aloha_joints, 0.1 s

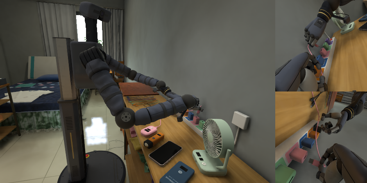R joints 26 33 -11 82 84 -50 -125, 682 -279 121, 91 3 -42, -3 100 0, 0, tips 17 37 106, 19 52 107, 7 45 66, -10 42 59, -22 40 53. L joints 61 9 -79 69 64 -26 -4, 605 -148 62, 19 -32 -93, -46 80 -37, 10, tips 18 -29 107, 18 -65 108, 6 -43 74, -10 -40 66, -21 -39 60. Torso joints 679. Base. Camera 139 -950 442, 21 94 -28, 98 -21 3
[1.056, 0.165, -1.378, 1.213, 1.120, -0.454, -0.067, 0.10, 0.018, -0.029, 0.107, 0.018, -0.065, 0.108, 0.006, -0.043, 0.074, -0.010, -0.040, 0.066, -0.021, -0.039, 0.060, 0.459, 0.579, -0.186, 1.433, 1.460, -0.865, -2.174, 0.00, 0.017, 0.037, 0.106, 0.019, 0.052, 0.107, 0.007, 0.045, 0.066, -0.010, 0.042, 0.059, -0.022, 0.040, 0.053, 0.679, 0.000, 0.000, 0.000]

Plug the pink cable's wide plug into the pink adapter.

[1.056, 0.165, -1.378, 1.213, 1.118, -0.454, -0.066, 0.10, 0.018, -0.030, 0.106, 0.018, -0.065, 0.107, 0.006, -0.043, 0.074, -0.010, -0.040, 0.066, -0.021, -0.039, 0.059, 0.460, 0.579, -0.185, 1.433, 1.460, -0.865, -2.174, 0.00, 0.018, 0.041, 0.104, 0.019, 0.048, 0.105, 0.007, 0.045, 0.066, -0.010, 0.042, 0.060, -0.022, 0.040, 0.053, 0.679, 0.000, 0.000, 0.000]
